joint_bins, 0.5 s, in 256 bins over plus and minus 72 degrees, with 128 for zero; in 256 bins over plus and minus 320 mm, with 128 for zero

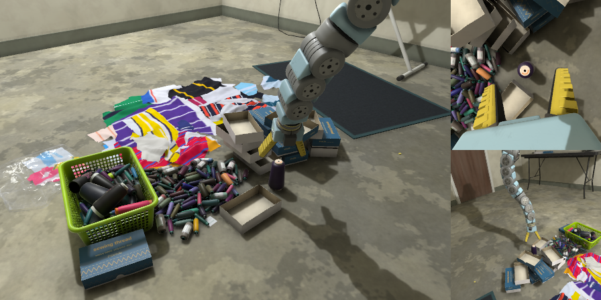R joints 17 -9 -1 15 -38 -11 -81, 124 -74 147, 3 -31 -95, -100 -9 0, 92. Torso joints 26. Base. Camera 260 750 708, 4 -83 -56, -100 -4 0

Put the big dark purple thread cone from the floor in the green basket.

128 129 128 127 129 128 128 255 126 128 128 128
